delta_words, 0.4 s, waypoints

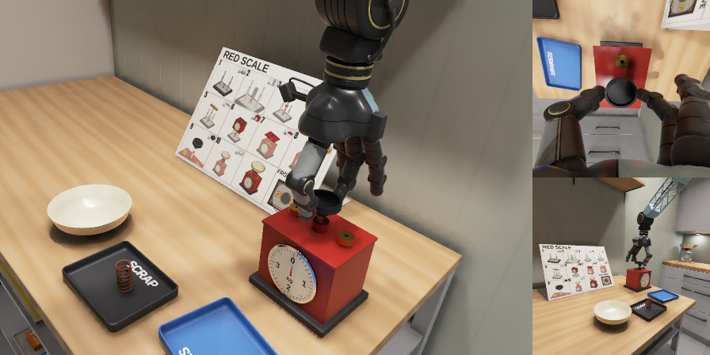R 118 327 540, 1 100 1, 71 -2 71, 50, tips 0 -38 176, 30 96 176, 0 36 178, -30 98 176. Camera 514, 5 49 87, 100 -9 0

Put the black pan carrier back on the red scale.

R down 3 close 15t500507499i500500500m500488497r500500500
